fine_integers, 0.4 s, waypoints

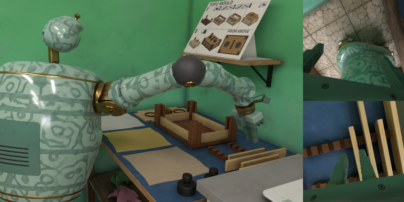R 279 -736 918, 24 -28 -93, -77 -64 0, 22. L 324 165 638, 0 0 -100, 0 -100 0, 110. Base. Camera -833 -595 1307, 95 22 -23, 23 -97 2
27862,-73567,91803,26594,-12506,5145,2241,32447,16516,63792,-31411,-6,18,11000,0,0,0

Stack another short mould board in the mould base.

27538,-73687,85704,26620,-12520,5187,2241,32461,16527,63785,-31403,-3,10,11000,-1,-1,-2
